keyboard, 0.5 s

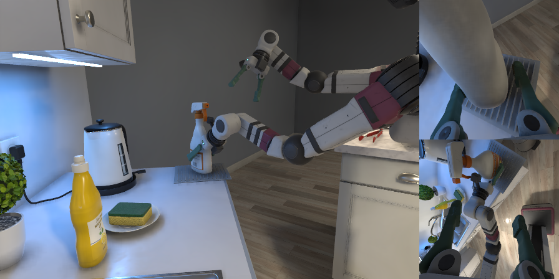R 126 54 992, -46 85 -27, 81 52 27, 100. L -40 287 992, -44 65 62, 82 0 58, 88. Camera 365, -1 23 97, 100 4 0

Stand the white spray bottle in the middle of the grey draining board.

L> d43 r28 s61 z12
